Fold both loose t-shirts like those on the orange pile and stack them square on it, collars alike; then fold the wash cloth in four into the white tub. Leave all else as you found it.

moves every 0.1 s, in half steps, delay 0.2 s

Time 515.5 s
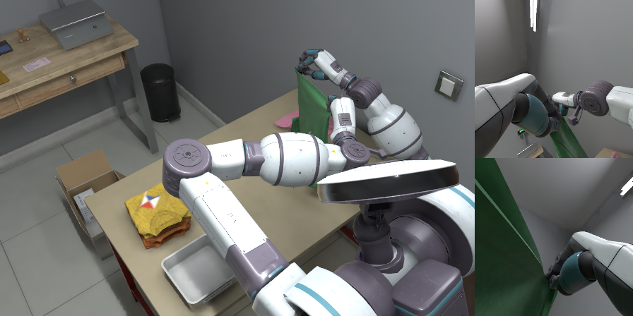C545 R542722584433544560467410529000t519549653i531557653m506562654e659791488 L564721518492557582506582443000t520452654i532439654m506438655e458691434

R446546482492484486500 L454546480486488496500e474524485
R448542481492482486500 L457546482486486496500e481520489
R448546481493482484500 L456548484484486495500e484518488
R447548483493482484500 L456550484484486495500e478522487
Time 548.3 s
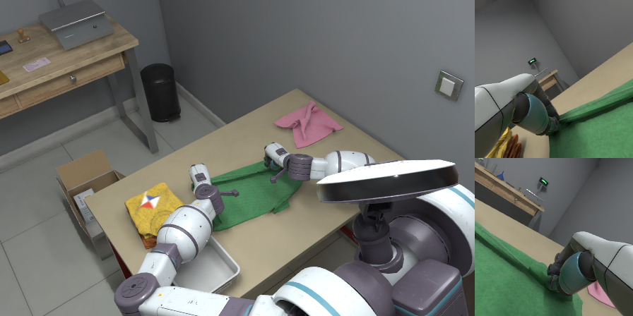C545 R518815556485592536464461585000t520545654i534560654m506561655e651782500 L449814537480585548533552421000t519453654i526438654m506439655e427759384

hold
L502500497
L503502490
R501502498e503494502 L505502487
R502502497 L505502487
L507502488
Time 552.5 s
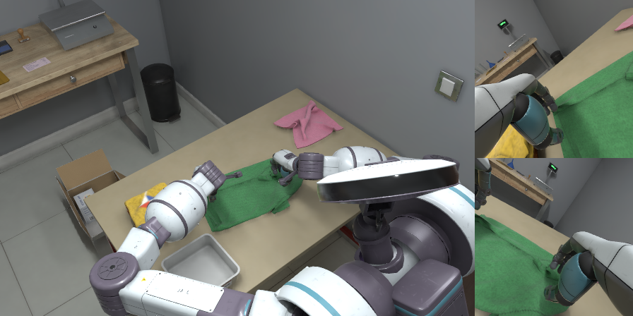C545 R526803526490596524462474589039t522529653i530587654m506588655e657777501 L461801510498600506539506408040t521472653i530412654m506412654e418732381

R508508458528500512500 L514492460e492492474
R508516467520500509500 L517494459e492496474
R506524474513500505500 L517494459e492498474
R506536482 L515496462e492496474
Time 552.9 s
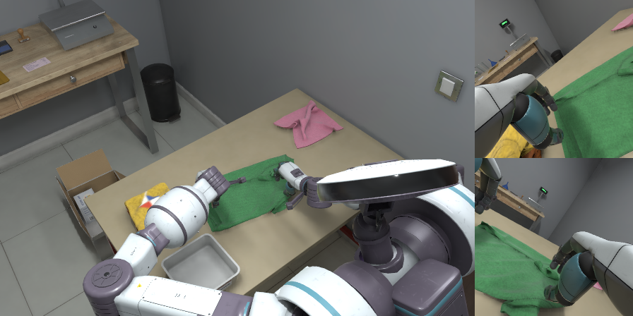C545 R528804518482589542465455582039t522529653i530587654m506588655e661780496 L464799502498600505540506409040t521472653i530412654m506412654e416730375

R503538490 L512496468
R502526497 L506496482
L504500493
L500500500
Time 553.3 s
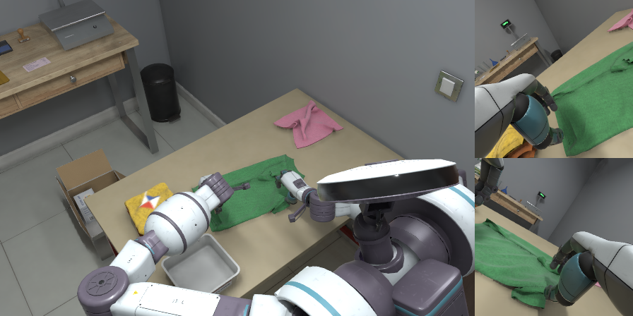C545 R529811515481588544465452581039t522529653i530587654m506588655e662783493 L466799495498600505540506409040t521472653i530412654m506412654e415730371

hold
R500502500
R500508500
R500516500
R498522499
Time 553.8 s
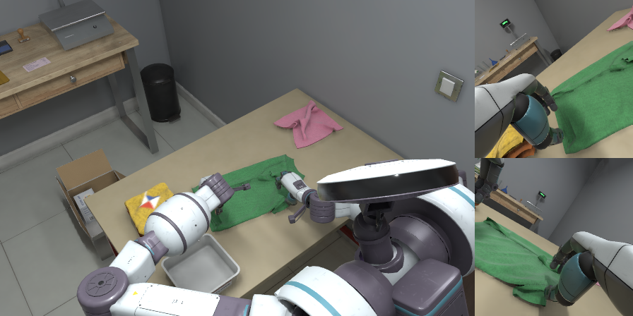C545 R529811516481588544465452581039t522529653i530587654m506588655e662783493 L466799495498600505540505409040t521472653i530412654m506412654e415730371

R497522501
R497522501
R499518502
R504512498
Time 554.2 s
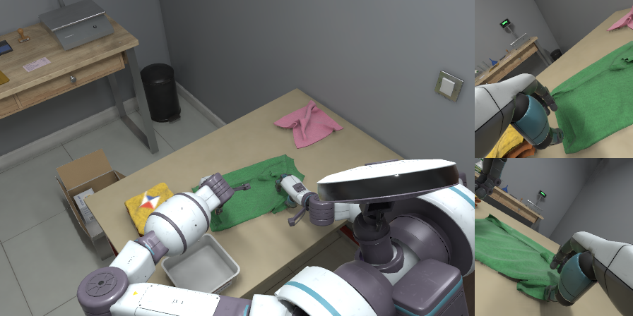C545 R528816516481588544465452581039t522529653i530587654m506588655e662785491 L466799495498600505540505409040t521472653i530412654m506412654e415730371

R507504492497500498500
R511502490495500497500
R512502488492500498500t499497500
R513502487492500498500
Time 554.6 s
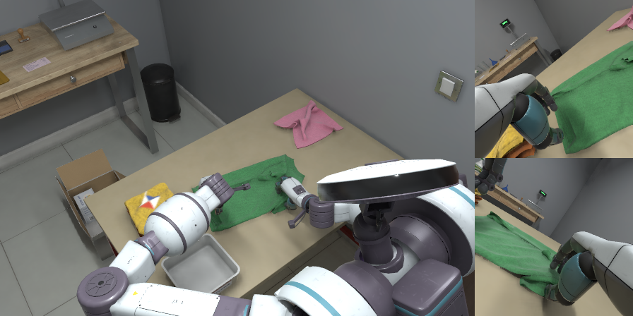C545 R529817514482589543465454581037t522531653i530587654m506588655e663785491 L466799495498600505540505409040t521472653i530412654m506412654e415730371

R514502485491500495500e508490507
R514502485491500495500t499497500e505488508
R513504487490500497500t500496500
R513504487490500497500
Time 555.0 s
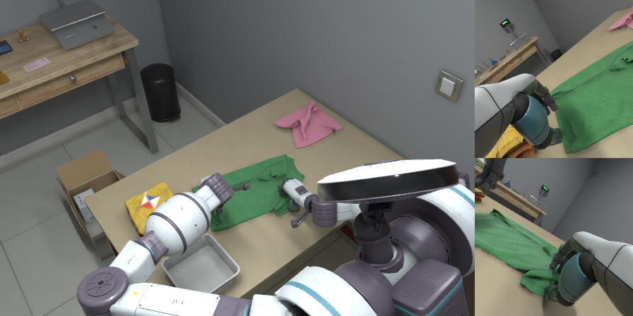C545 R532817511484591537464459584037t521530653i530587654m506588655e665783491 L466799495498600505540505409040t521472653i530412654m506412654e415730371

R513504487490500494500t500496501
R513504487488500493500
R513504487487500495500
R513504487489500496500
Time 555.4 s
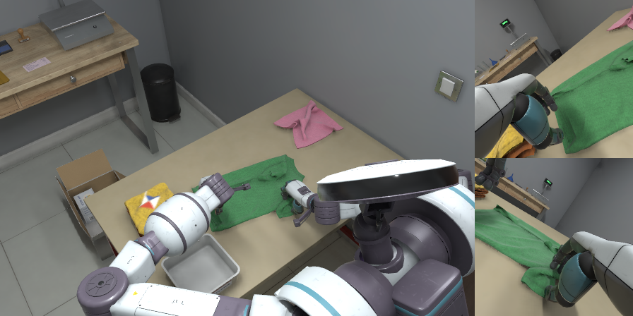C545 R535818508487594531463467586038t521529653i530587654m506588655e666781492 L466799495498600505540505409040t521472653i530412654m506412654e415730371

R513504487489500496500
R513506487489500496500t500496501
R512506488490500494500
R511506490491500495500
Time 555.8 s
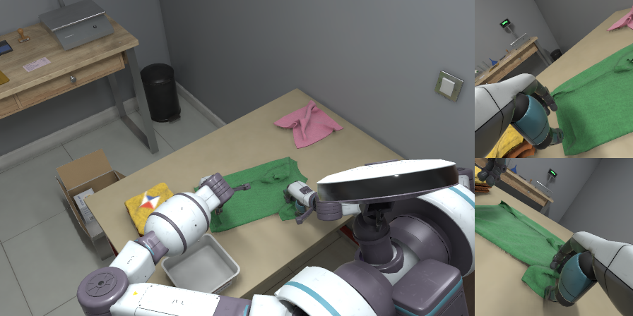C545 R537818505490597523462475589039t521529653i530587654m506588655e667780492 L466799495498600505540505409040t521472653i530412654m506412654e415730371

R509506493493500496500
R506504497
R503504499498500499500
Rt500495500
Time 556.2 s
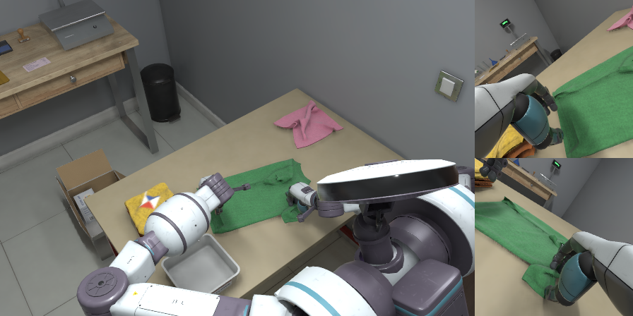C545 R539819503493598517461482590038t521529653i530587654m506588655e668779493 L466799495498600505540505409040t521472653i530412654m506412654e415730371

R500504500
hold
hold
R499504495t500497501
R499504490500500500500
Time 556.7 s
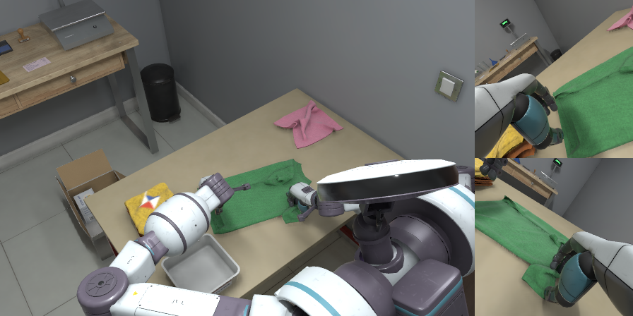C545 R540819503493598516461482590040t521527653i530587654m506588655e668779493 L466799495498600505540505409040t521472653i530412654m506412654e415730371

R498504487498502499500
R499504486
R497506485498502499500t501497500
R498506483497502501500e493508500
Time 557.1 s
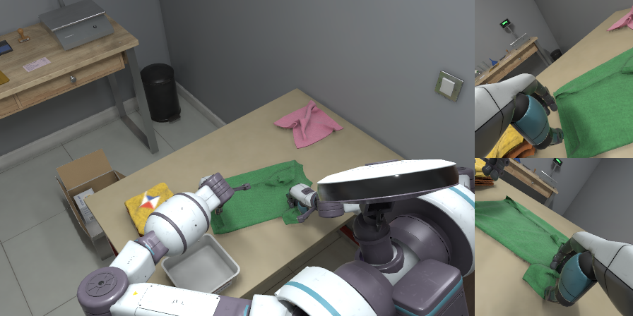C545 R539819500494599515462484591040t521528654i530587654m506588655e666781492 L466799495498600505540505409040t521472653i530412654m506412654e415730371

R498504483497502501500t501497500e490508501
R497504485498502499500e491510499
R496504486
R498504487498502499500t501497501
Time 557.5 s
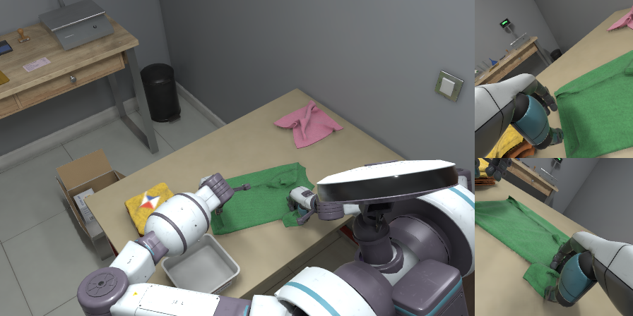C545 R539819497494599514463485592039t521528653i530587654m506588655e665782492 L466799495498600505540505409040t521472653i530412654m506412654e415730371

hold
hold
hold
hold
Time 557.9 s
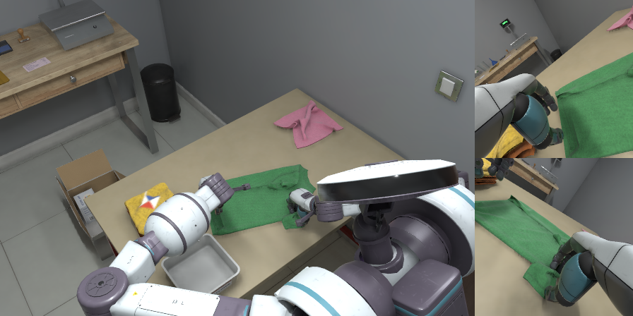C545 R539819495495599513463487592039t521529653i530587654m506588655e664783492 L466799495498600505540505409040t521472653i530412654m506412654e415730371

hold
R498506499 L500502500
Re503492495 L500504500e503494499
R500508500e505484491 Le504486500
Re509476489 Le507480500
Rt502497500e508474486 L501506498e507482500
Re508468486 L500504500e510476499
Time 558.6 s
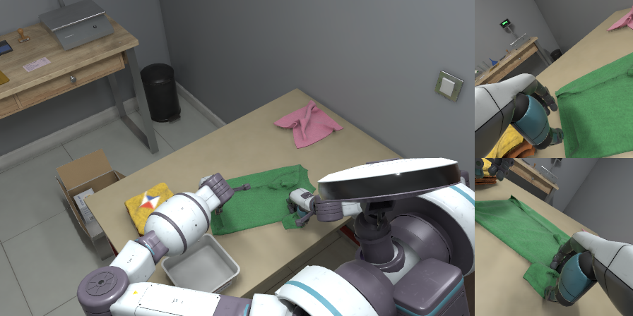C545 R539819495495599513463487592039t521528653i530587654m506588655e664780491 L466799495498600505540505409040t521472653i530412654m506412654e416728371

Re509464484 Le513474498
Re507460483 Le515470497
Rt501498501e507460481 Le517468498
Re507460481 Le519468499
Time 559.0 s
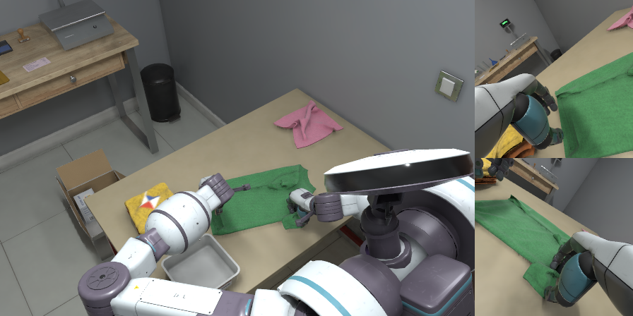C545 R539819495495599513463487592040t522528653i530587654m506588655e665773488 L466799495498600505540505408040t521472653i530412654m506412654e418722371

Re506462482 Le520468498
Re505462484 L500500500e520468498
R500508500e502468485 Le520472498
R500506500e502474485 L500500500e517476498
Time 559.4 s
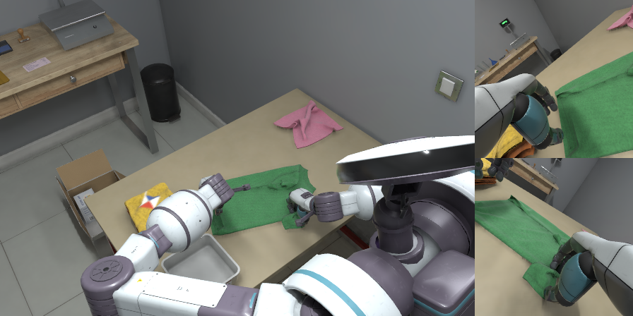C545 R539819495495599513463486592039t522528653i530587654m506588655e666764485 L466799495498600505540505408040t521472653i530412654m506412654e422715371

R500506500e502480489 L500500500e514480499
R499504502e502486492 L499496502e510486499
Re500494496 Le505492499
Rt500499500
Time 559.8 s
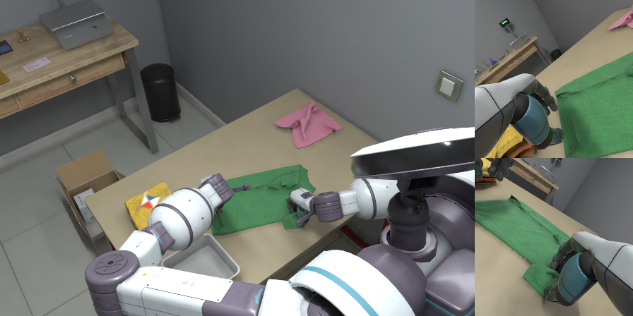C545 R539819495495599513463487592039t522528654i530587654m506588655e666759483 L466799495498600505540505408040t521472653i530412654m506412654e425711370

L500498500
hold
hold
R499504502503500502500
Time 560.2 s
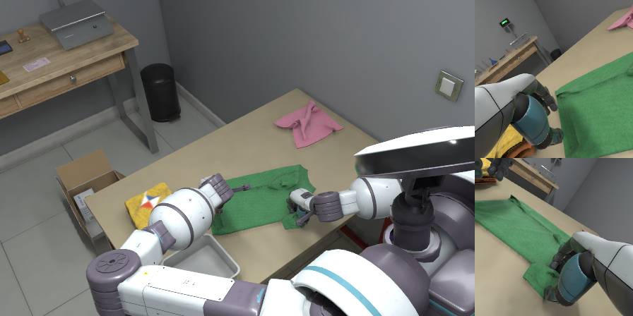C545 R539819495495599512463487592039t522528653i530587654m506588655e666759483 L466799495498600505540505408040t521472653i530412654m506412654e425711370

R498502499507500504500 L499498502
R499500497513500505500t500499500
R500498496519500507500
R500496496523500509500
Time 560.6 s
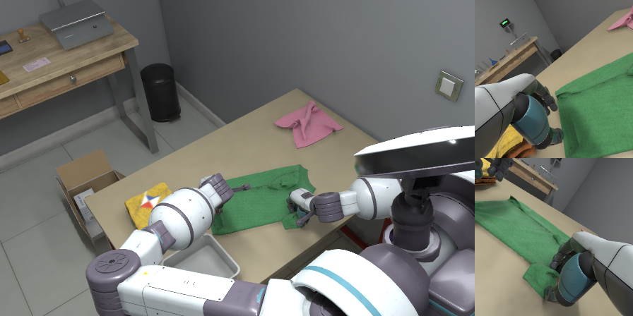C545 R539819495494598516464483592039t521528653i530587654m506588655e667760482 L466799495498600505540505408040t521472653i530412654m506412654e425710370

R501496494524500510500
R503498495526500511500
R502500492528500512500
R503500490526500511500t501500500
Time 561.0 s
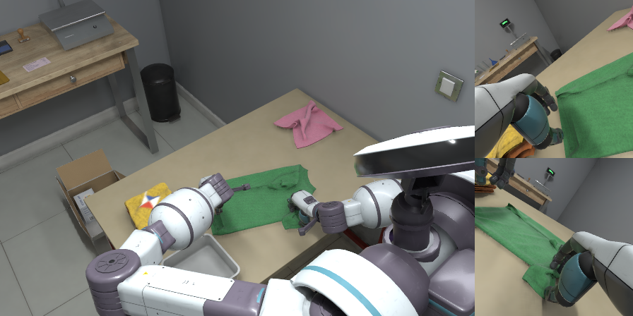C545 R539818494488594532465466587039t521528653i530587654m506588655e669762479 L466799495498600505540505408040t521472653i530412654m506412654e425710370

R503502490517500507500
R502502492507502504500e499506495
R502502489502504501500e493508496
R502502485502504501500e492510493
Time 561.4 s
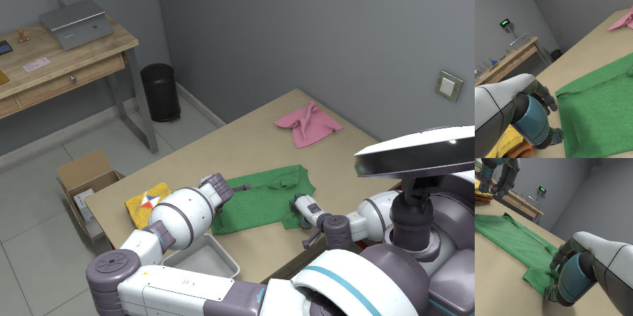C545 R540817493483589542468454583037t522530653i530587654m506588655e670765476 L466799495498600505540505408040t521472653i530412654m506412654e425710370

R502502480502504501500t500497501
R504500477500504500500
R504502474500504500500t499496501
R504502474
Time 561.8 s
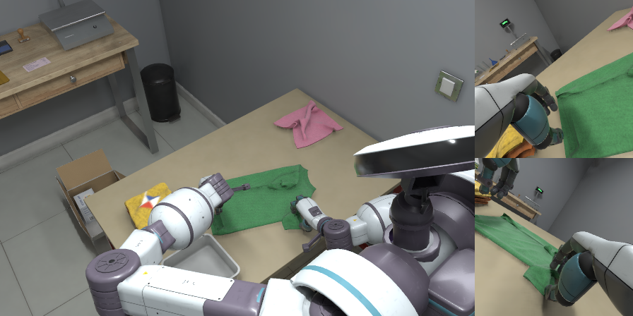C545 R540817490484589543470454583037t522531653i530587654m506588655e669767474 L466799495498600505540505408040t521472653i530412654m506412654e425710370

R503502479501502498500t499495501
R503502483501502498500
R502502489500502500500
Rt500494500
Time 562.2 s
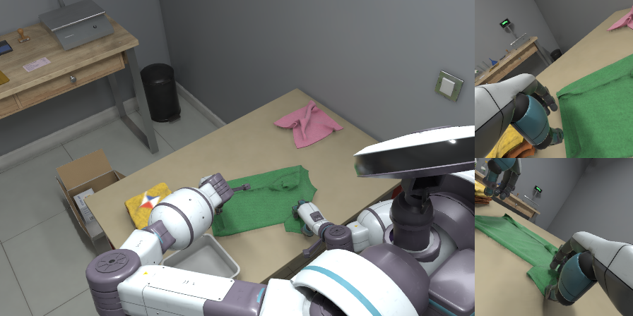C545 R541817485485589544471454584037t521530653i530587654m506588655e668769472 L466799495498600505540505408040t521472653i530412654m506412654e425710370

hold
hold
Rt500494501
Rt500498501i500499500m500498500 L501500498t500498500i500501500m500501500
R499502502498500499500t500503500i500496500m500495499 L504506493500502500500t500495500i500504500m500505500
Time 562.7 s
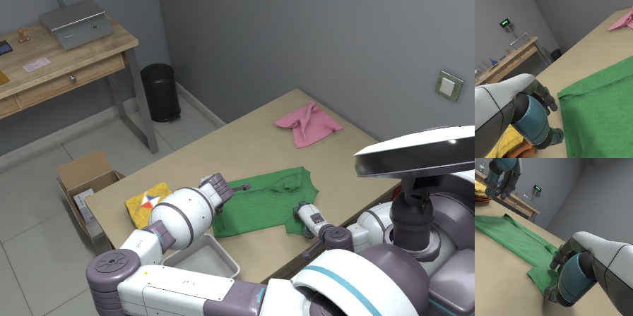C545 R542817484485589544472454584038t521529653i530587654m506588655e668770471 L466799495498600505540505408040t521472653i530412654m506412654e425710370

R499502502497500498500t500504500m500495500 L507510488500504500500
R499502502494500499500t501506499i500497499m500498499 L510516483500506500500t500496500i500504500
R499502502494500499500t500499500i500499500m500499500 L512518479500506500500t500495499
R499502502492500498500t501500500 L514522476498506499500t500501500i501500500
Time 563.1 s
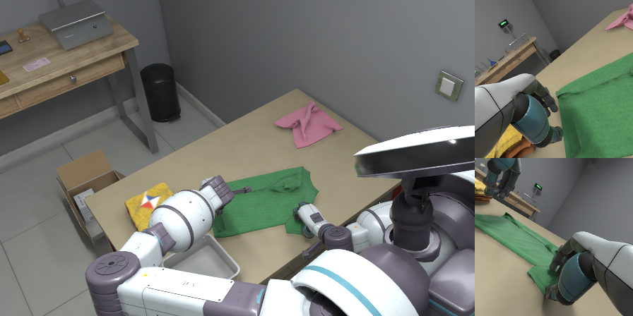C545 R542817484486590541472457586030t521533653i530583654m506583654e668770472 L468800493498600505538505407031t521468653i530416654m506417654e425711369

R499500502492500498500t500505499i500496500m500497500 L514524476498506499500t500499500i500501500m500501500
R499500502492500498500t501512497i500492498m500496499 L513524478498508499500t501493499i500505499m500503499
R500502500490500497500i500492498m500495499 L511524481498508499500t500500501i499500500m500501500e498504492
R497502501490500497500t500506499i500496499 L509522484500508500500i500499500m500499500e499502495
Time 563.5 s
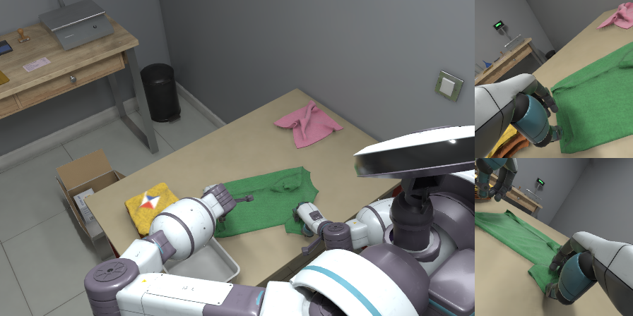C545 R542818484488592536471462588021t522539652i530579654m506581654e668769472 L470805488499600504533504406026t522465653i530418654m506418654e425714365

R499502502490500497500t500498501i500501501m500499500 L507524488500506500500t499504501
R499502502490500497500t499495502 L506524490498506499500
R499500502490500497500i500502501e496490511 L504522493498506499500
R498502503487500495500t500496502m500500501 L502522497
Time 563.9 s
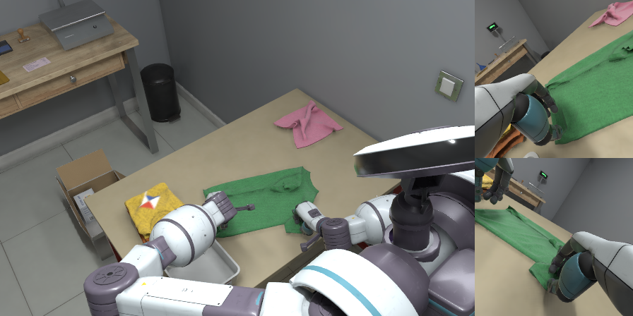C545 R541818484490595529470469590015t522542651i530577653m506578653e667768474 L472810485499600503528503404028t521466653i530417654m506417654e425715364

R500504504482500494500 L501524498
R500504504481500493500 L502526497
R498502503481500493500t500499500m500499500 L499522497
R498504503481500493500 L499520497
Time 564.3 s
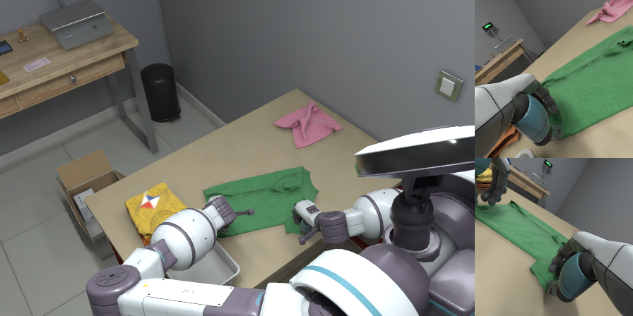C545 R541819484494598519469480593018t522539653i530578654m506578654e666766476 L472815485500600503527503404029t521466653i530417654m506417654e425717364

R500506504481500493500 L501522498
R500504504484500495500 L500520500
R499502502488500497500t500498501 L499514502
R500502500 L500506500
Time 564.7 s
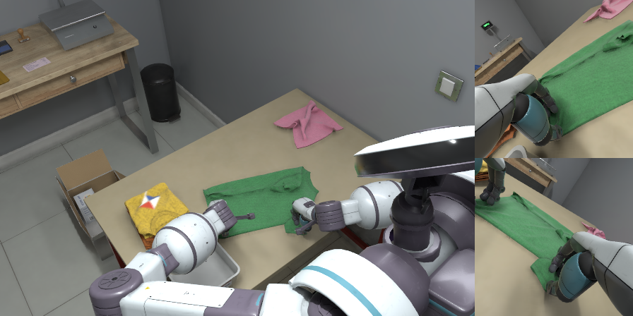C545 R541820485498600506469494595018t522539652i530578654m506577654e665765478 L472819484500600503527503404029t521466653i530417654m506417654e426720364

R502502501498500499500i500501501
hold
R499502502
Rt499500500i500499500m500499500 Lt500498500m500501500
R498502503t500504499i500496499m500498500 L499504502t500494500i500503500m500504500
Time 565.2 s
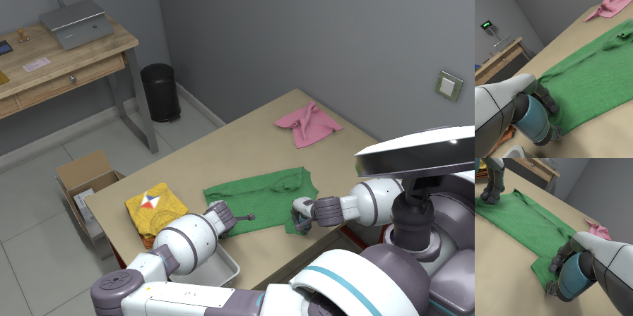C545 R541820484499600503469497595019t522539653i530578655m506577654e665765478 L472819485500600503527503404028t521466653i530417654m506417654e426721364

R499504506t500507498i500495498m500497499 L497504505
R499504506 L498504508i500503500m500504500
L498504508t500495500i500504500m500504500
R500502504 Lm500504500
R500502504i500499500 L497504505t501496500i500504500m500504500
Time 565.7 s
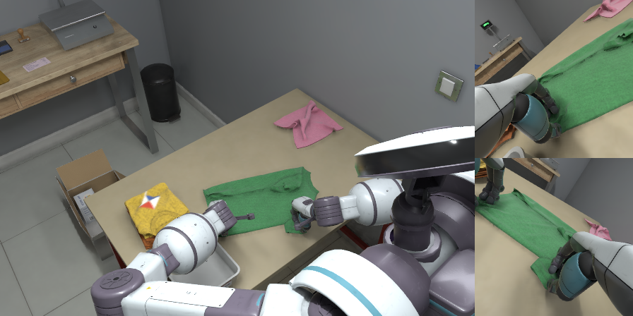C545 R541820485499600503469497595008t522545651i530573653m506574653e665765478 L472819486500600503527503404018t521460653i530421654m506422654e427721365

R497502505 L497504505t501495500i500504500m500504500e500496507
R497502505 L499504506i500504500m500504500
L499504506t500495500i500504500m500504500
Lt500495500i500504500m500505500
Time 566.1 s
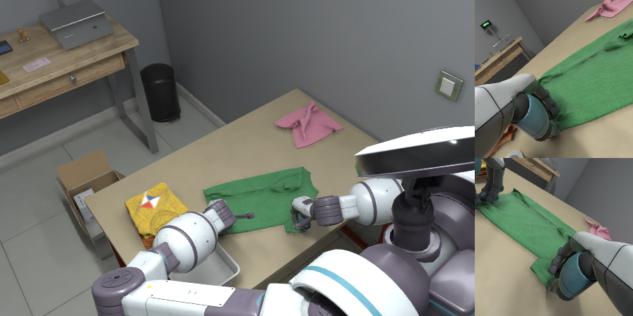C545 R541820486499600503469497595007t522546651i530572653m506574653e665765479 L472819486500600503527503404009t521456653i530425654m506427654e427720366

R499502502t500501500 L498504503t500495500i500504500m500505500
Lt500495500i500504500m500505500
Rm500499501 Lt500495500i500505500m500505500
R499502502i500499501 Lt500493499i500505500m500505500
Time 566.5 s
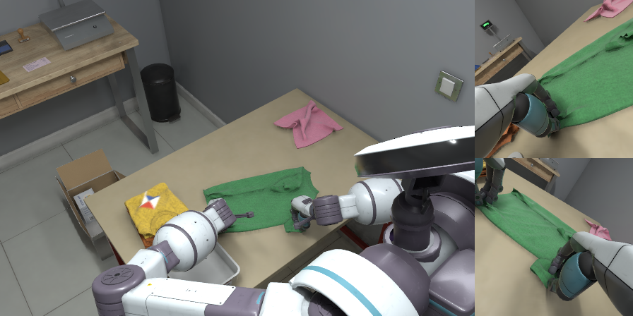C545 R541820486499600503469497595007t522546651i530572653m506574653e665765479 L472819487500600503527503404000t521451654i530430655m506432655e427720367

Lt500498499i500506500m500506500
Rt500502500i500499500 Li500506499m500506499
Ri500499500m500499500 L500506500t500492497i500506498m500503498
Lt501486496i500507497m501503498
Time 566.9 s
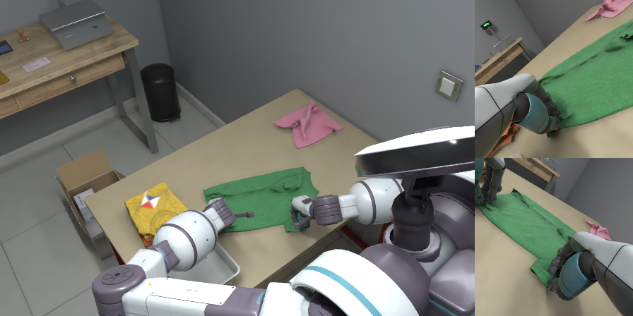C545 R541820486499600503469497595005t522546651i530571653m506573654e665765479 L472819487499600503527503404000t521452655i530432656m505436656e427720367

Rt500502500i500499500m500499500 Lt501484496
Ri500498500m500499500
Li499508497m500504498
Rt500502500m500498500
hold
R500502500t501505499i500496499m500497500 Lt501484495i499511496m500505497
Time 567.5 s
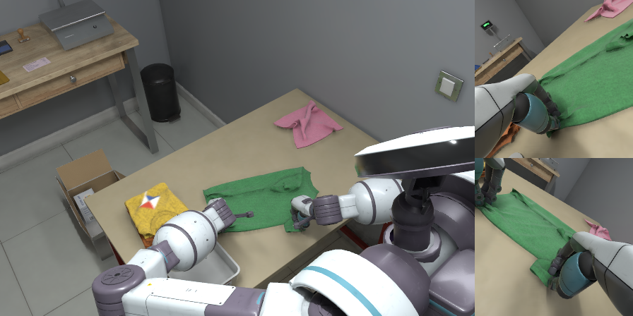C545 R541820486499600503469496595001t522548652i530570654m506570654e665765479 L472819487500600503527503404000t522451654i530431656m506436655e427720367

Rt502514495i499490497m500495498 Lt502476491i499516494m501507496
Rt502520492i499486495m500493497 Lt503469487i499521491m501510495
Rt502520492i499486494m500493497 Lt503469487
Rt503520492i500485494 Lt503469487
R499494502498500499500 L501498503498500499500
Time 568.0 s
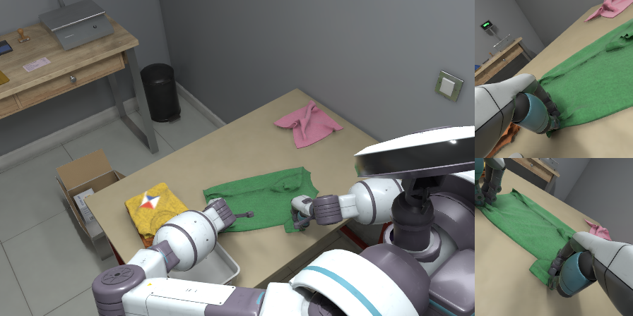C545 R541820486499600503469496595000t521551651i529569654m506565652e665765479 L472819487500600503527503404000t521450654i530431656m506436655e427720367

R500484504t503520492e497490512 L501490503496500500500
R499474506498500499500t503520492 L500486504494500499500
R498470508497500498500i498485494 L500486504494500499500
R497462510m501496499 L498486503494500499500
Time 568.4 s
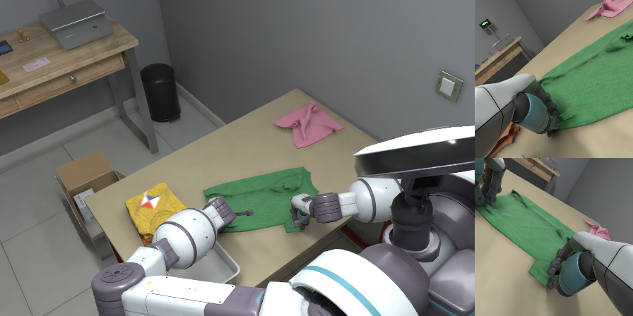C545 R541817487499600502469497595000t522552651i531568654m506565652e664763481 L472818488500600500527500404000t521450654i530431656m505436655e426718368

R496458511496502500500 L498488503492500498500
R495458516496502500500t503520492i499484494 L497492505492500498500
R493458519495502497500m500495498 L498492508492500498500
R494462522 L498494508492500498500
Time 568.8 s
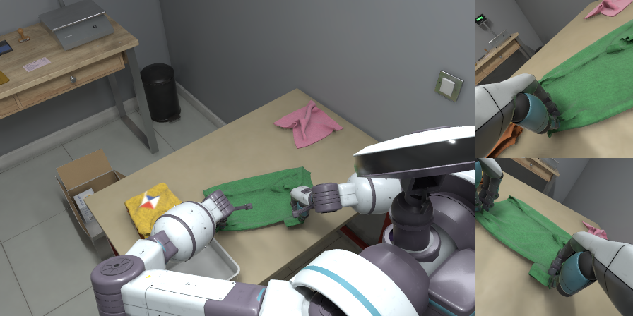C545 R540808490500600499470500595000t521552651i529568654m506565653e663761483 L471815488501600495527495404000t521450654i530431656m505436655e427715371

R494464522497502498500t503521491i500483493e489484519 L498494508492500498500
R494468526494502499500 L499494506490500497500
R491470532494502499500 L498492508490500497500e504478521
R489474538492502498500 L497494510492500498500e504480521
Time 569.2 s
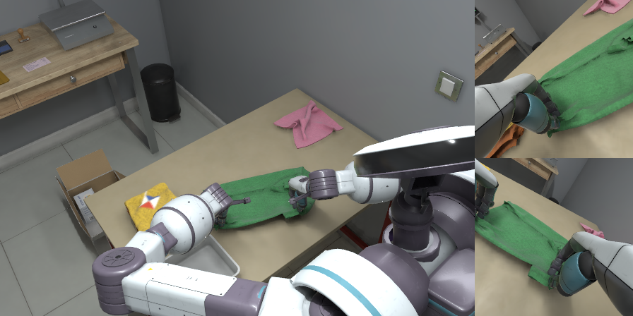C545 R539801494501600497471504596000t521552651i531568654m506564653e661758487 L471814489503599490527489404000t521450654i530431656m505436655e427712374

R488474540492502498500 L497496512492502498500
R488476544494502499500 L495494513492500498500
R488482544494502499500 L495494513490500497500
R487488546494502499500 L496498511490500497500
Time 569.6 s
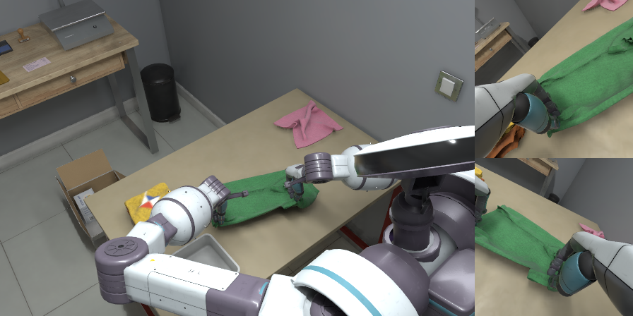C545 R536795503502600491472509596000t521552651i531567654m506564653e657756490 L470812492505598483526482405000t521450654i530431656m505436655e428708379

R488496540494502499500 L497500512492500498500
R494498526 L498500508494500499500
hold
R500500500500500500500
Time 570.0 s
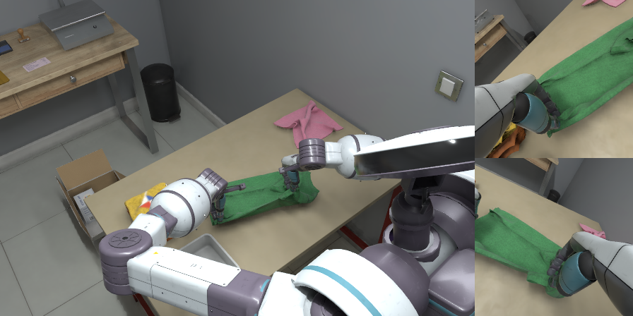C545 R534794510503599487474513596000t521552651i531567654m506564653e655755492 L469812493506597478526477406000t521450654i530431656m505436655e430707383

hold
hold
hold
hold
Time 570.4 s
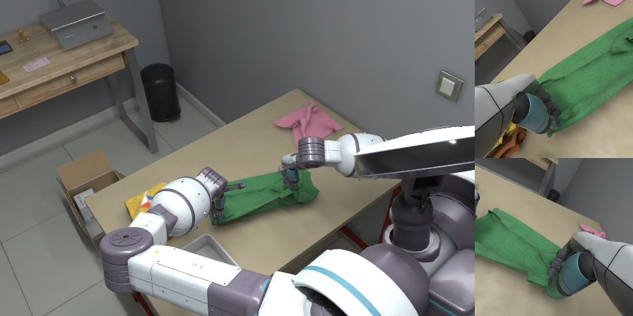C545 R534794510503599487474513596000t521552651i531567654m506564653e655755492 L469812493506597477526477406000t521450654i530431656m505436655e430707383

hold
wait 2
R496504519497500498500 L498500508497500498500
R489510538492500498500 L496502514490500497500
R485514549490500497500 L496502519486500496500
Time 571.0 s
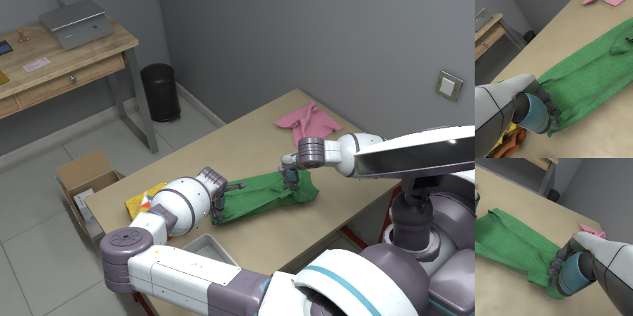C545 R534794510503599487474513595000t521552651i531567654m506564653e654755492 L469812493506597477526476406000t521450654i530431656m505436655e430707384

R488518548489500496500e481494512 L494504518486500496500
R487518546489500498500e482494510 L494502518488500497500e517494533
R490520541489500498500 L494502518488500497500e517496533
R490522536492500498500 L497502517489500496500e518500532
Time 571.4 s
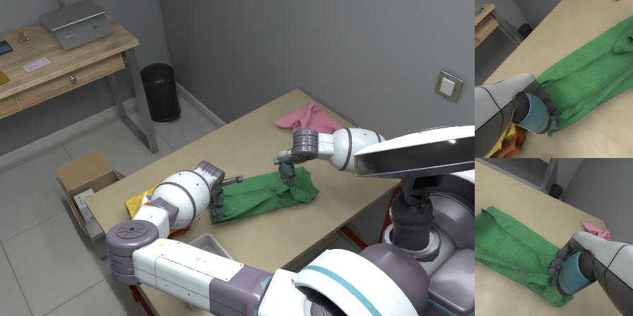C545 R531798521506597478474522594000t521552651i531567654m506564653e650754495 L468813497509594467525466409000t521450654i530431656m505437655e433707390

R492526533492500498500 L496506514490500497500
R492530530494500499500 L495506516492500498500
R491534527494502499500 L495508516491500499500
R494534522494500499500 L497512512492500498500
